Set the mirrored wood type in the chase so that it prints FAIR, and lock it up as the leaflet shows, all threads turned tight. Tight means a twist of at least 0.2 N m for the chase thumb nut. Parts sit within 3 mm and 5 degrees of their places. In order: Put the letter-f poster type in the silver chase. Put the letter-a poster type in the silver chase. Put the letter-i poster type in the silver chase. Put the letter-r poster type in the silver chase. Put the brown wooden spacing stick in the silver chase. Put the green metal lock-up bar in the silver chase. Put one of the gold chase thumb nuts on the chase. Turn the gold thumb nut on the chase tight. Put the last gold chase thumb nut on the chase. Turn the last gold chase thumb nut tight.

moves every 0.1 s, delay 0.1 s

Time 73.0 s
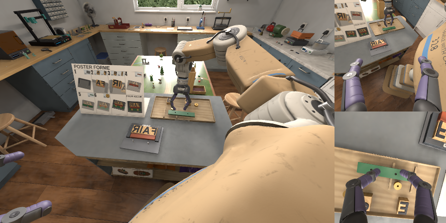C547 R519619367496595469400494493045t500469646i500530646e553530349 L443551261549563560584484448126t500575646i500426647e373531185 E458547

R476494482510483502500
R477495481510483502500
R477496481509484503500
R478497480509484504500
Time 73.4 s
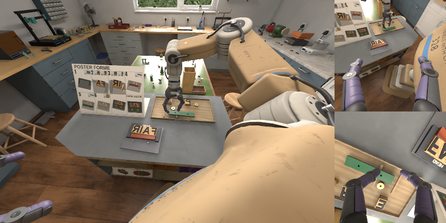C547 R508617360501599483405496468046t500469646i500531646e552526349 L443551261549563560584484448126t500575646i500426647e373531185 E458547

R480497479509484505500
R482497477509484505500
R484497477508484505500
R485498475508484506500e495495499
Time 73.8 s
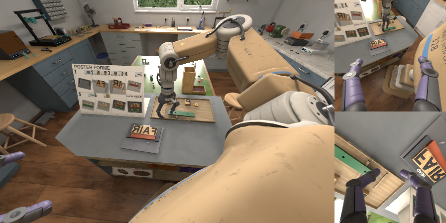C547 R499616352498600497416496446046t500469646i500531646e550524348 L443551261549563560584484448126t500575646i500426647e373531185 E458547

R487498473508484507500e496496499
R490498473508484507500e496498499
R492499472507483507500e497500500
R494499471506484508500e498501500
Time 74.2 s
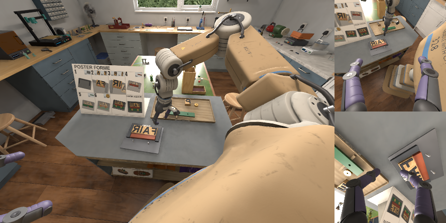C547 R493616342488599508432498427046t500469646i500531646e548523348 L443551261549563560584484448126t500575646i500426647e373531185 E458547

R496500471506484508500
R498501471506484508500
R498501471505484509500
R498502471504483509500
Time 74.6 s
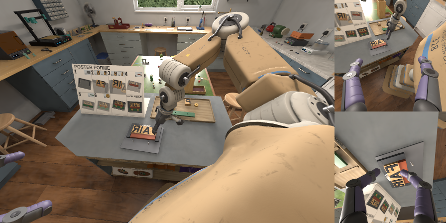C547 R490616330475596513451499413046t500469646i500531646e547524348 L443551261549563560584484448126t500575646i500426647e373531186 E458547

R498504472504484509500e499509502
R498506475503486508500e486484495
R498508480501488507500e475463487
R498507490501491506500e486475491
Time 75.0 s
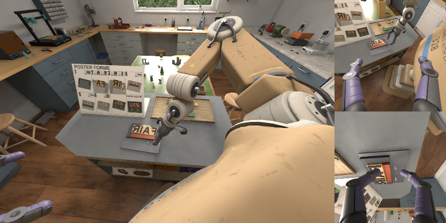C547 R488618318460591511473499404046t500469646i500531646e543523348 L443551261549563560584484448126t500575646i500426647e373531185 E458547

R500506496502493505500
R502504498
hold
hold
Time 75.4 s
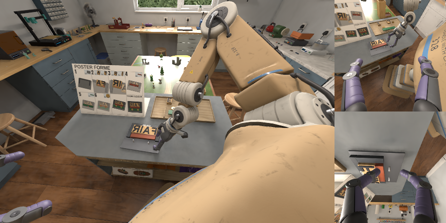C547 R488621316453588508483500401046t500469646i500531646e540519346 L443551261549563560584484448126t500575646i500426647e374531186 E458547

hold
hold
hold
R501501499
R501503499500499501500
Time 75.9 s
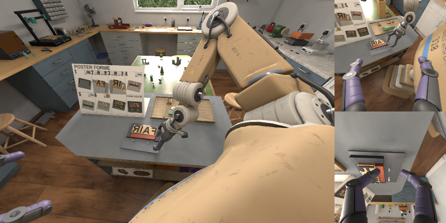C547 R488621316453588508483500401046t500469646i500531646e541519346 L443551261549563560584484448126t500575646i500426647e374531186 E458547

R501504499
R501504499
R502505499e504511503
R501505499e504511503
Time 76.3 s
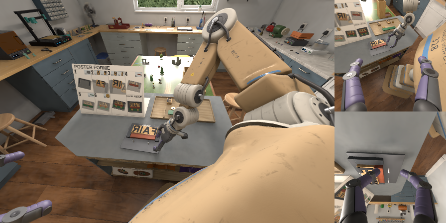C547 R488623315452588508484500401046t500469646i500531646e542523347 L443551261549563560584484448126t500575646i500426647e373531186 E458547

R501505499e505511503
R501504500e505511503
R501504499e504509502
R501504499e504510502
